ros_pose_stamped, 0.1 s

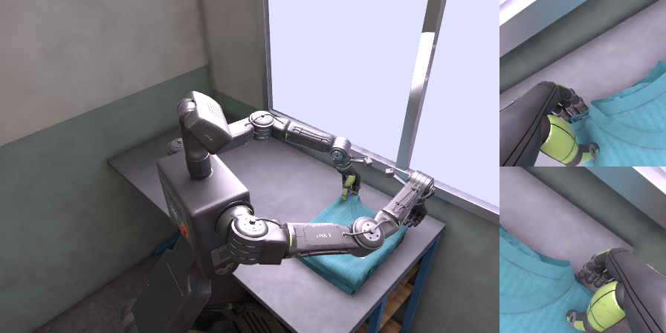R 634 -211 71, -40 4 -92, 89 25 -38, 51, tips 15 14 124, 21 80 125, 4 80 125, -13 80 122, -27 82 109. L 582 -12 75, -33 -24 -91, -89 -25 38, 48, tips 15 -15 125, 21 -79 126, 4 -79 126, -13 -79 122, -28 -81 109. Base. Camera -224 -801 1061, 36 72 -60, 87 -50 -7
right_pose: {position: {x: 0.6344, y: -0.2106, z: 0.0710}, orientation: {x: -0.604, y: -0.770, z: 0.112, w: 0.173}}
right_gripper: {position: 0.0505}
right_thumb: {thumb_x: 0.0146, thumb_y: 0.0142, thumb_z: 0.1239}
right_index: {index_x: 0.0208, index_y: 0.0798, index_z: 0.1253}
right_middle: {middle_x: 0.0038, middle_y: 0.0798, middle_z: 0.1250}
right_ring: {ring_x: -0.0128, ring_y: 0.0803, ring_z: 0.1220}
right_little: {little_x: -0.0274, little_y: 0.0823, little_z: 0.1095}
left_pose: {position: {x: 0.5823, y: -0.0124, z: 0.0748}, orientation: {x: 0.790, y: -0.578, z: -0.062, w: 0.197}}
left_gripper: {position: 0.0482}
left_thumb: {thumb_x: 0.0146, thumb_y: -0.0154, thumb_z: 0.1247}
left_index: {index_x: 0.0214, index_y: -0.0785, index_z: 0.1257}
left_middle: {middle_x: 0.0037, middle_y: -0.0788, middle_z: 0.1256}
left_ring: {ring_x: -0.0126, ring_y: -0.0789, ring_z: 0.1218}
left_little: {little_x: -0.0277, little_y: -0.0815, little_z: 0.1094}
base: {forward: 0.0000, left: 0.0000, turn_left: 0.000}

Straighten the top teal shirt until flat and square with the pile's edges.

right_pose: {position: {x: 0.6427, y: -0.2082, z: 0.0711}, orientation: {x: -0.605, y: -0.774, z: 0.094, w: 0.158}}
right_gripper: {position: 0.0574}
right_thumb: {thumb_x: 0.0146, thumb_y: 0.0102, thumb_z: 0.1239}
right_index: {index_x: 0.0208, index_y: 0.0838, index_z: 0.1253}
right_middle: {middle_x: 0.0038, middle_y: 0.0838, middle_z: 0.1250}
right_ring: {ring_x: -0.0128, ring_y: 0.0843, ring_z: 0.1220}
right_little: {little_x: -0.0274, little_y: 0.0863, little_z: 0.1095}
left_pose: {position: {x: 0.5902, y: -0.0100, z: 0.0742}, orientation: {x: 0.792, y: -0.582, z: -0.046, w: 0.180}}
left_gripper: {position: 0.0565}
left_thumb: {thumb_x: 0.0146, thumb_y: -0.0094, thumb_z: 0.1247}
left_index: {index_x: 0.0214, index_y: -0.0835, index_z: 0.1257}
left_middle: {middle_x: 0.0037, middle_y: -0.0838, middle_z: 0.1256}
left_ring: {ring_x: -0.0126, ring_y: -0.0839, ring_z: 0.1218}
left_little: {little_x: -0.0277, little_y: -0.0855, little_z: 0.1094}
